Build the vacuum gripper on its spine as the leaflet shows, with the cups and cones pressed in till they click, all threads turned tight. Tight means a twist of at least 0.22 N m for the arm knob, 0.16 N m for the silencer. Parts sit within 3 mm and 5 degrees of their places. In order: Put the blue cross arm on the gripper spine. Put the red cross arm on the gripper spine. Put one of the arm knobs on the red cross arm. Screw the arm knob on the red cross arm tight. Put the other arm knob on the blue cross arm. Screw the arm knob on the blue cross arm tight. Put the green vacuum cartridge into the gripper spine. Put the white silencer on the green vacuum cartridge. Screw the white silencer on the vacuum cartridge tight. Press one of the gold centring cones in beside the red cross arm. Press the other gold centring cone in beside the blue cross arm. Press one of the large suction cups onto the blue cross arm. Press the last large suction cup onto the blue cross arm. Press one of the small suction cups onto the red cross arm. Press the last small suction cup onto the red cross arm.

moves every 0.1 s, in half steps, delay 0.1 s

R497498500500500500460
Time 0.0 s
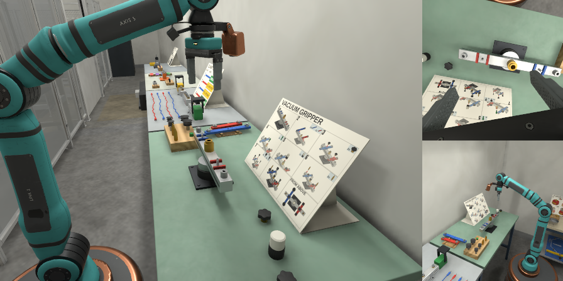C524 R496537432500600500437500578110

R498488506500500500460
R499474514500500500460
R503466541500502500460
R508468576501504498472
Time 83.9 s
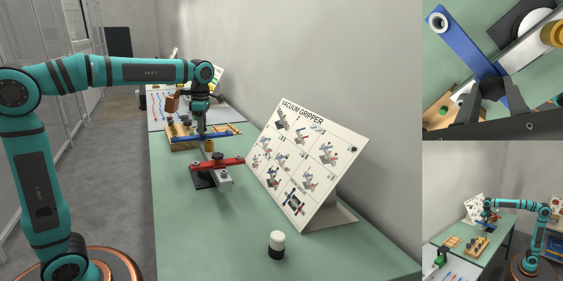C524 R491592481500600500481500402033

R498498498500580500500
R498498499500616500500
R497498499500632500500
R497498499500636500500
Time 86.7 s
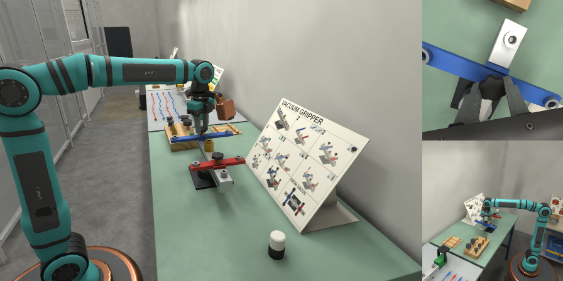C524 R491592481500600500569500572033

R499498499500580500500
R498498499500558500500
R498498499500548500500
R498498499500546500500
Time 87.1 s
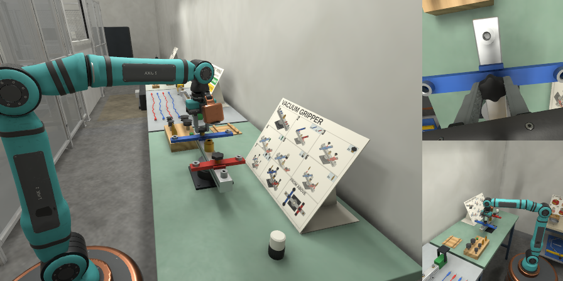C524 R491592481500600500595500533033

R499498498500546500500
R499498498500568500500
R498498498500598500500
R498498498500624500500
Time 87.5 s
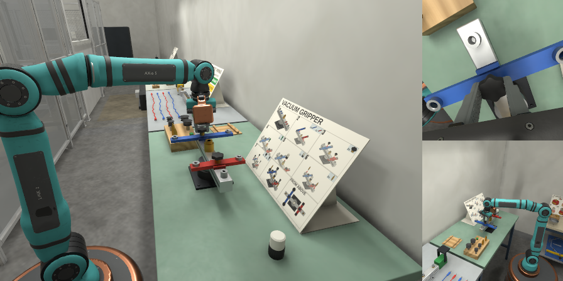C524 R491592481500600500600500500033

R498498498500630500500
R498498499500600500500
R497498499500556500500
hold
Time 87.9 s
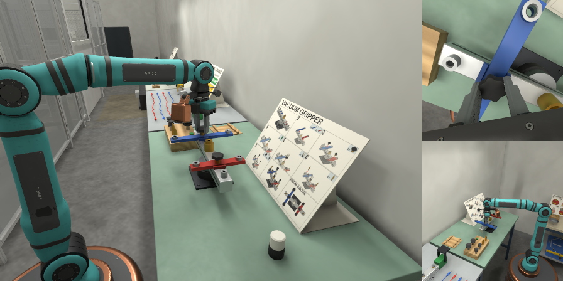C524 R491592481500600500578500437033

hold
hold
R499498499500500500517
hold
hold
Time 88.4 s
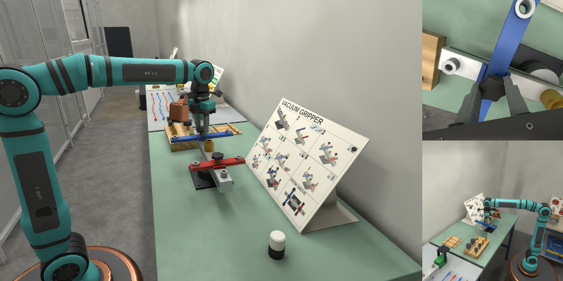C524 R491592481500600500575500434041

hold
R497498500500496500500
R497498500500464500500
R497498500500420500500
R499498498500382500500
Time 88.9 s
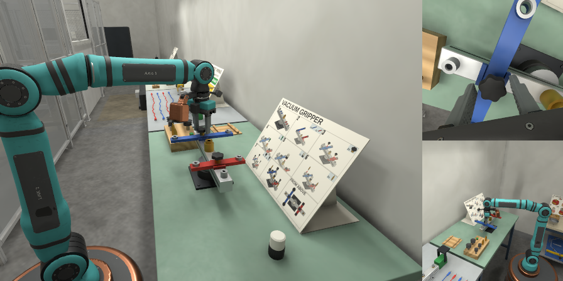C524 R491593481500600500578500437050

R499498498500366500500
R497496499500364500500
R498496498500364498500
R498496500500364498500
